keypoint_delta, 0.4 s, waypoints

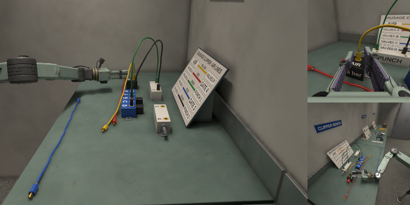R -145 365 1295, 93 5 37, 37 -3 -93, 27. Base. Camera 452, 1 38 93, 100 -2 0

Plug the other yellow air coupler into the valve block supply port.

R492482399428472576470446578 B500500500
